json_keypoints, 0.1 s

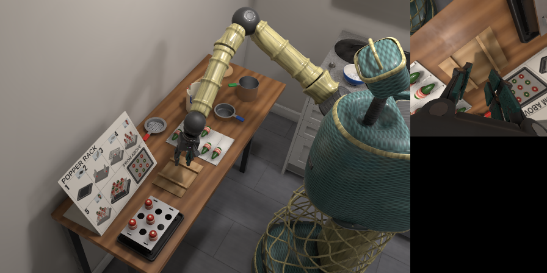R 715 -77 124, 18 -1 -98, 97 15 18, 38. Base. Camera 716 1006 1464, -5 -67 -74, -100 1 6
{"arm": {"points": [693.0, -76.0, 242.3, 687.1, -81.5, 119.1, 743.4, -72.7, 129.6]}, "base": [0.0, 0.0, 0.000]}

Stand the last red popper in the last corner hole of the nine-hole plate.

{"arm": {"points": [682.9, -134.7, 238.6, 673.6, -131.1, 115.6, 730.7, -128.9, 124.9]}}
